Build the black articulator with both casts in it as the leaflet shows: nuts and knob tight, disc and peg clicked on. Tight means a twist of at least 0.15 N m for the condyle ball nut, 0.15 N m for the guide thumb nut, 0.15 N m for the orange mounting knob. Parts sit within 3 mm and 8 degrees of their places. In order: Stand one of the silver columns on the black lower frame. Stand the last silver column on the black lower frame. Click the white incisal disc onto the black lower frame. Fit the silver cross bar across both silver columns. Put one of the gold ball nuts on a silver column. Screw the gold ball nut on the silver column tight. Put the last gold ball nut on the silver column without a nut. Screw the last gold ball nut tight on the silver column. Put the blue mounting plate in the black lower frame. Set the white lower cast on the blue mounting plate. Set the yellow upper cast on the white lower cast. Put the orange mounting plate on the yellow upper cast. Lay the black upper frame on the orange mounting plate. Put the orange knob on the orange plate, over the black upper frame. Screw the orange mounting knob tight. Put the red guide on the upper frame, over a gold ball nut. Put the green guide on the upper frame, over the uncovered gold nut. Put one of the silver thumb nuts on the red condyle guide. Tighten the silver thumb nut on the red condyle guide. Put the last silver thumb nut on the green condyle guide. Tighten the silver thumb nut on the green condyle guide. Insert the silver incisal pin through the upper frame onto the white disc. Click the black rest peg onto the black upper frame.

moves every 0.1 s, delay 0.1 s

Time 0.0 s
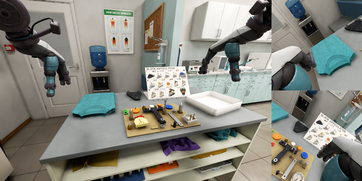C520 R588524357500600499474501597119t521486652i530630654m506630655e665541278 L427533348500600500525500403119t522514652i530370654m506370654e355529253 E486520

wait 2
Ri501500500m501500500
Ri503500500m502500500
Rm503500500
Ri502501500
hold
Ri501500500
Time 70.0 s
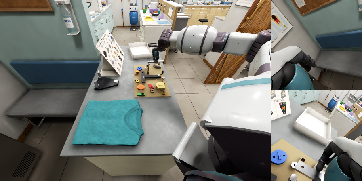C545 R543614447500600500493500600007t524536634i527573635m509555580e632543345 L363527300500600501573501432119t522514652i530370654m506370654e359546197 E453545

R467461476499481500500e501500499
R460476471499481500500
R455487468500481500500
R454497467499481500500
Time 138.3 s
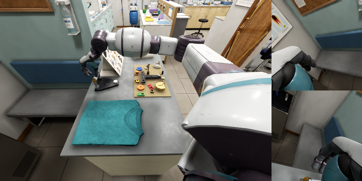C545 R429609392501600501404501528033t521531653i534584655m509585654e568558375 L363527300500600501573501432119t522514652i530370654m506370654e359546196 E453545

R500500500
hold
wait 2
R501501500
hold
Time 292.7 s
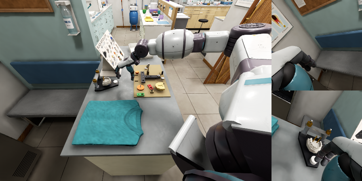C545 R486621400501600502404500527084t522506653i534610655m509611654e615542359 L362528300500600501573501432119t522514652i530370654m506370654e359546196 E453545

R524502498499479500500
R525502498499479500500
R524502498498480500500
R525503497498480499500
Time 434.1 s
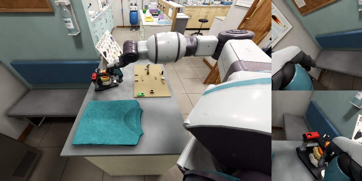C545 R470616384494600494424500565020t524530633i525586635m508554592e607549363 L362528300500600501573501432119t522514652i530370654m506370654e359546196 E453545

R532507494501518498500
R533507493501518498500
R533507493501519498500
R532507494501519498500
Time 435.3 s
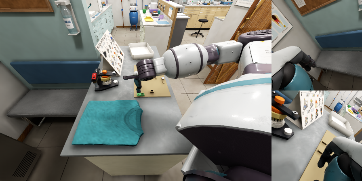C545 R508628377499600500492500600020t524530633i525586635m508554592e624546353 L362528300500600501573501432119t522514652i530370654m506370654e359546197 E453545

R507522499
R502514500
R501506500
hold
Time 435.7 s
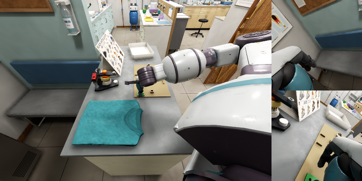C546 R511635376500600500497500600020t524530633i525586635m508554592e623547353 L362528300500600501573501432119t522514652i530370654m506370654e359546196 E453545

hold
hold
R499511498
R499520497
R499523498
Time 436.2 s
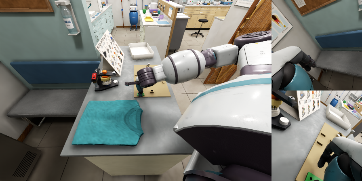C545 R511638376500600500497500600020t524530633i525586635m508554592e623548353 L362528300500600501573501432119t522514652i530370654m506370654e359546197 E453545

R500516500
R500508500
hold
R500500499
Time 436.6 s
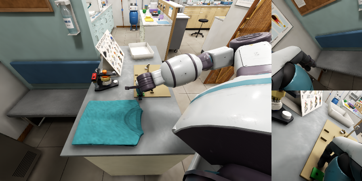C546 R511643376500600500497500600020t524530633i525586635m508554592e621550354 L362528300500600501573501432119t522514652i530370654m506370654e359546196 E453545

hold
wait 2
R500501501
hold
R500501500
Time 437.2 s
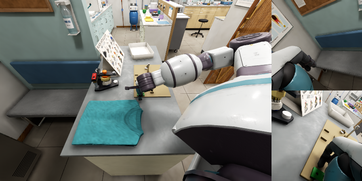C545 R511644376500600500497500600020t524530633i525586635m508554592e621550355 L362528300500600501573501432119t522514652i530370654m506370654e359546197 E453545

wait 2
R500499500
R500498500t500502500i500498500
R500498500t500505500i500495500
hold
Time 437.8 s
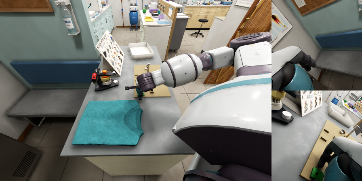C545 R511643375500600500497500600018t524531633i525585635m508554592e621550354 L362528300500600501573501432119t522514652i530370654m506370654e359546196 E453545

Ri500495500
Rt500502500i500495500
Ri500495500
Rt500502500i501495500
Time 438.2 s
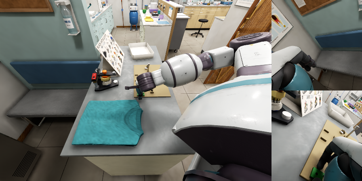C545 R511643375500600500497500600011t524535633i526579635m508554592e621550354 L362528300500600501573501432119t522514652i530370654m506370654e359546196 E453545

Rt500498500i500499500
R500500500t500500499i500498499m500500499
Rt500502498i500497498m500500496
hold
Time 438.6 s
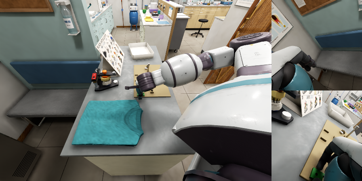C545 R511643376500600500497500600010t524535633i526577635m508554592e621550354 L362528300500600501573501432119t522514652i530370654m506370654e359546196 E453545

Rt501503499i501497499m500500496
Rt501503499i501496498m501500496
Rm501500496
Rt500503499m500500496
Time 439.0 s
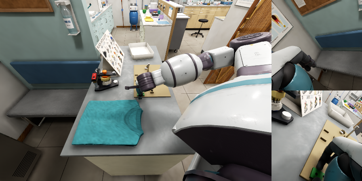C545 R511643376500600500497500600009t524536633i527577635m509554586e621550354 L362528300500600501573501432119t522514652i530370654m506370654e359546197 E453545

hold
R500499500i500496499m500500496
R500497500
R500495500
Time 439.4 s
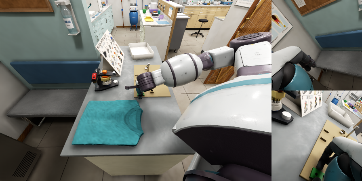C545 R511643375500600500497500600009t524536633i526577635m509554581e621550354 L362528300500600501573501432119t522514652i530370654m506370654e359546196 E453545

R500492500m500501499
R499486500
R499478501
R495471502499498500500
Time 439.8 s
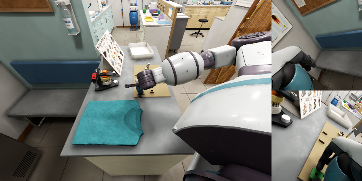C545 R510638375500600500497500600010t524536633i526576636m509555580e622549354 L362528300500600501573501432119t522514652i530370654m506370654e359546196 E453545

R490465505499493500500
R482465508500488500500
R477469511500483500500
R471475513500481500500
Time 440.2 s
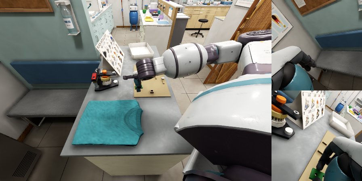C545 R505625378500600500485500599010t524536633i526576636m509555580e623546353 L362528300500600501573501432119t522514652i530370654m506370654e359546197 E453545

R468480515500480500500
R465484515500480501500
R465487516499480501500e486498511
R465488516499479501500e483499511
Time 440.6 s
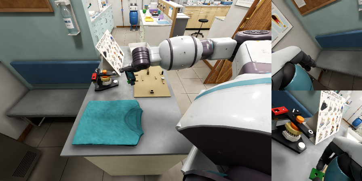C545 R492617383501600500459500591010t524536633i526576636m509555580e620547355 L362528300500600501573501432119t522514652i530370654m506370654e359546196 E453545

R462488518500478501500
R461489518500478501500
R464491517500480501500
R464490517500480501500
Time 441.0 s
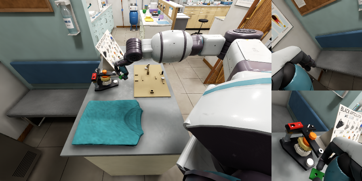C545 R478612390501600499434501575010t524536633i526576636m509555580e612547361 L362528300500600501573501432119t522514652i530370654m506370654e359546197 E453545

R464490516500480501500
R464490517500480500500
R464490517500480500500
R464490516500480501500e469499513
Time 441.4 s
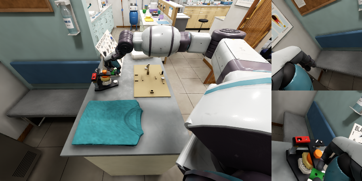C545 R463608397501600500415501553010t524536633i526576636m509555580e601549366 L362528300500600501573501432119t522514652i530370654m506370654e359546197 E453545

R464491516500480501500
R464490517500480501500
R464492516499480500500
R464493516500480500500
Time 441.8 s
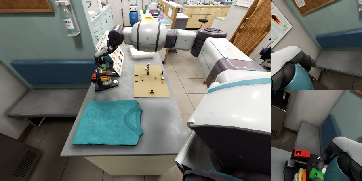C545 R448605403500600499404501527010t524536633i526576636m509555580e587549372 L362528300500600501573501432119t522514652i530370654m506370654e359547197 E453545

R463495516500480500500
R464501516500482500500e453504509
R467509515500484501500
R476515511501489501500
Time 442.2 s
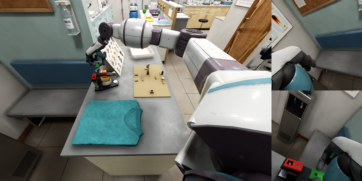C545 R433603410501600499400501501010t524536633i526576636m509555580e568551376 L362528300500600501573501432119t522514652i530370654m506370654e359546196 E453545

R487518506
R496515502501499500500
hold
hold
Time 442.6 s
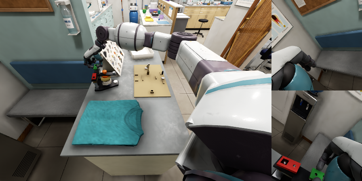C546 R428610412500600499400500493010t524536633i526576636m509555580e559555377 L362528300500600501573501432119t522514652i530370654m506370654e359546196 E453545

hold
hold
R500501500499500500500
R500503501495500500500
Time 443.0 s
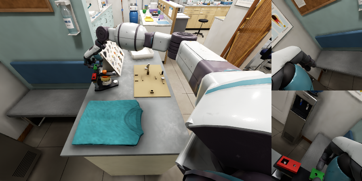C545 R428610412500600499400500493010t524536633i526576636m509555580e560555377 L362528300500600501573501432119t522514652i530370654m506370654e359546197 E453545

R499504501490500499500
R499506502488499499500
R498505501491499499500
R499505500
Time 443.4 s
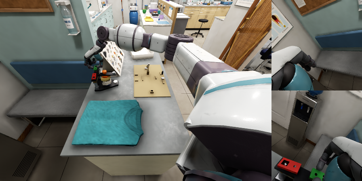C545 R428611412501599487400500493010t524536633i526576636m509555580e556557377 L362528300500600501573501432119t522514652i530370654m506370654e359546196 E453545

R500502500
R501502500
R501503500
R500505500
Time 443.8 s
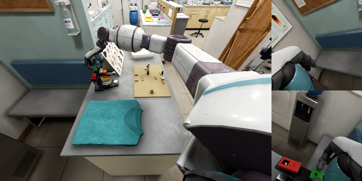C545 R428612412502599485400500493010t524536633i526576636m509555580e555558377 L362528300500600501573501432119t522514652i530370654m506370654e359546197 E453545

R500507500
R499507500
R500506500
R500506500
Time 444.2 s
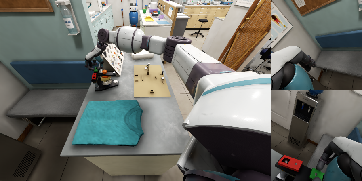C546 R428615412502599485400501492010t524536633i526576636m509555580e555559376 L362528300500600501573500432119t522514652i530370654m506370654e359546196 E453545

R500505500
hold
R500502500
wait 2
Rt500502499i500497499
Rt500501500i500499500
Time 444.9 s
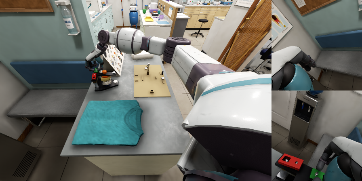C545 R428616412501599485400500493010t524536633i526577636m509555580e554560376 L362528300500600501573501432119t522514652i530370654m506370654e359546197 E453545

R500501500t500499500i500501500
hold
Rt500498500i500502500
Rt500498500
Rt500496500i499504500
Rt500494500i499508500m500499506
Rt500497500m500499509
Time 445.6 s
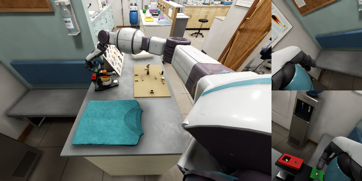C545 R428617412502599485400500493014t524533633i526579636m509555580e554560376 L362528300500600501573501432119t522514652i530370654m506370654e359546196 E453545

Rm500499509
Rt500501500m500500506
Rm500500504
hold
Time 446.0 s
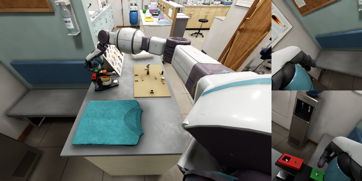C545 R428617412502599485400500493020t524530633i525586636m509554590e554560376 L362528300500600501573501432119t522514652i530370654m506370654e359546196 E453545

hold
Rm500500501
hold
R500496500e500493501
R500488500501500500500e502491501
R501481495504500500500t500503500i500497499
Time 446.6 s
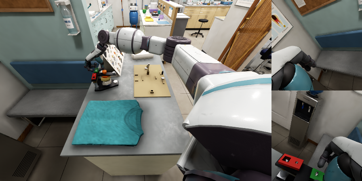C546 R428616412502599485400500493020t524530633i525586636m509554593e554559376 L362528300500600501573500432119t522514652i530370654m506370654e359546196 E453545

R503484484507500501500t500505500i500494500
R504488475508499501500
R504494472507499501500i500495500
R503500476506499501500i501495500
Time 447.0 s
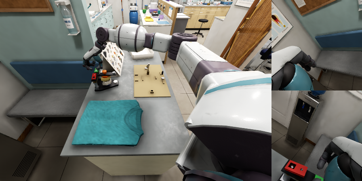C545 R429610405501600494400500492013t524534633i526581636m509554593e560555377 L362528300500600501573500432119t522514652i530370654m506370654e359546197 E453545

R502505484504500501500t500501500i501495500
R501507491502500500500t500503500i500495500
Rt500504500i500495500
Rt500504500i500495500
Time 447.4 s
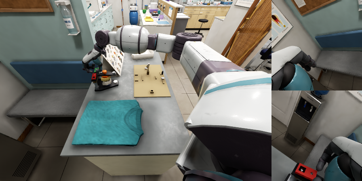C545 R430611399500600500400500492007t524537633i527575636m509554593e565555376 L362528300500600501573500432119t522514652i530370654m506370654e359546196 E453545

Rt500504500i501495500
Rt500504500i501495500
Rt500504500i501495500
Rt500504500i500496500
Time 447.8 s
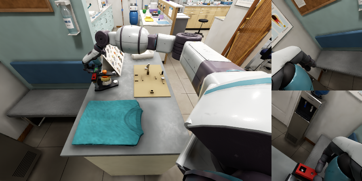C545 R430611399500600500400500492000t524542633i528568636m509554593e565555376 L362528300500600501573501432119t522514652i530370654m506370654e359546197 E453545

Rt500505500
R500501500t500505500
R499502500t500505500
R499502500t500505500
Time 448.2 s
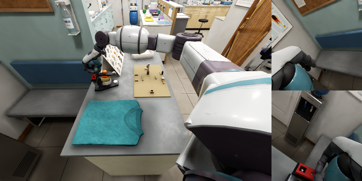C545 R430612399500600500400500492000t524547634i528565636m509554593e565555376 L362528300500600501573501432119t522514652i530370654m506370654e359546196 E453545

R500503500t500501499i500498499
R500503500t501501498i501497498m500500497
R500504500t501501498m500500496
R500503500m500499496
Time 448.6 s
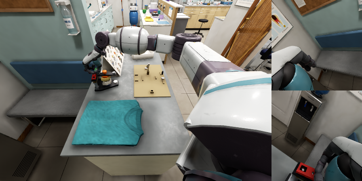C545 R429613399500600500400500492000t524548633i528565635m509554591e565556376 L362528300500600501573501432119t522514652i530370654m506370654e359546196 E453545

R500504500m500500496
R500504500
R500500500m500501498
hold
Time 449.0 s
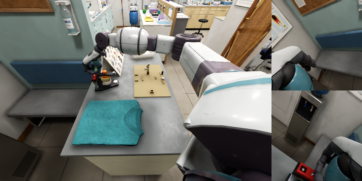C545 R429613400500600500400500492000t524548633i528564634m509554586e564556376 L362528300500600501573501432119t522514652i530370654m506370654e359546197 E453545

Ri500499500m500500499
hold
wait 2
R500492500
R500483500
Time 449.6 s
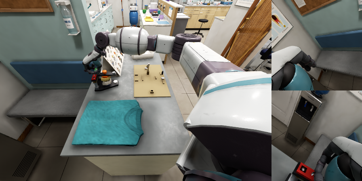C545 R429613399500600500400500492000t524548633i528565635m509554585e565556376 L362528300500600501573501432119t522514652i530370654m506370654e359546197 E453545

R500476500
R500478499i500499499
R500486500
R500494500
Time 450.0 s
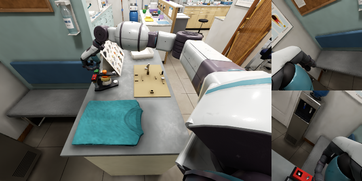C545 R429604399500600500400500492000t524548633i528565635m509554585e565554376 L362528300500600501573501432119t522514652i530370654m506370654e359546197 E453545

hold
hold
hold
Rt500500501i500501502m500500501
Rt500490511i498515514m499499514
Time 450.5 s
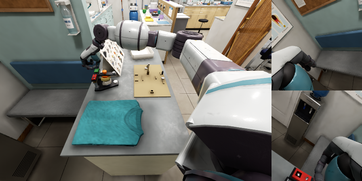C545 R430604399500600500400500492000t524548633i528565635m509554585e565553376 L362528300500600501573501432119t522514652i530370654m506370654e359546196 E453545

Rt500470519i500537521m498512543
Rt497452518i503553515m499546562
Rt496452508i505544504m501573550
Rt500471501i506523499m502562523
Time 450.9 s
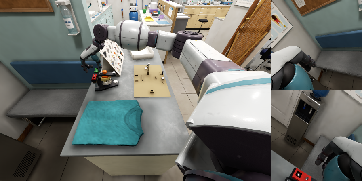C545 R430604399500600500400500492067t523509654i529613657m507581644e565553376 L362528300500600501573501432119t522514652i530370654m506370654e359546196 E453545

Rt500487498i504509498
Rt500494498i502505498m501511499
hold
Rt500502501i500498501m500500499
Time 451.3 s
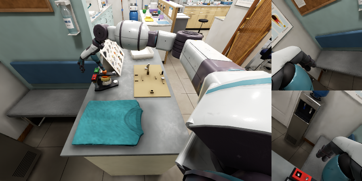C545 R429604399500600500400500492119t522487652i533629654m509629655e565553376 L362528300500600501573501432119t522514652i530370654m506370654e359546196 E453545

R506493501t500506501i500494501m500496500
R513482502t500509501i500490501m500492500
R528480505t500510500i500490500m500490500e525490497
R543488506t500510500i500491500m500489500e537491494
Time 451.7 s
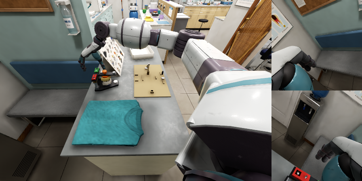C546 R433599400500600500400500492107t522495653i533620655m509624654e567552376 L362528300500600501573500432119t522514652i530370654m506370654e359546196 E453545

R553500508t500510500i500490500m500489500e547495490
R555507509t500511500i500490500m500490500
R555512509t500511500i500489500m500490500
R554513509500501500500t500511500i500489500m500489500
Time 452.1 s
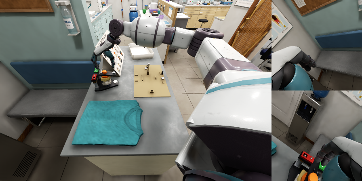C545 R453600403500600500400500492080t522508653i533607655m509610654e583550373 L362528300500600501573501432119t522514652i530370654m506370654e359546196 E453545

R554512508t500511500i501489500m500489500
R555512508t500510500i501490500m500489500
R555513508499500499500t500509500i500490500m500489500
R554513509t500509500i500489500m500489500
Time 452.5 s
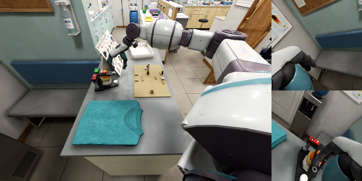C545 R475605407499600501400499493053t522521653i534594655m509596654e602549366 L362528300500600501573501432119t522514652i530370654m506370654e359546196 E453545

R553513509t500509500i500494500m500494500
R554513509t500502500i500496500m500495500
R554513508500501500500t500503500m500496500
R554512508t500500499i500498500m500499500
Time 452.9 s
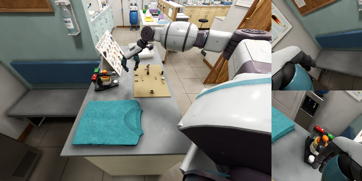C546 R497610410500600500400500493037t522529653i534585655m509587654e617547357 L362528300500600501573501432119t522514652i530370654m506370654e359546196 E453545

R554513508t500499500i500499500m500499500
R554512509t500502500m500499500
R554513509t500503500i500498500
R554512509499501499500t499500500i500501500e522493481
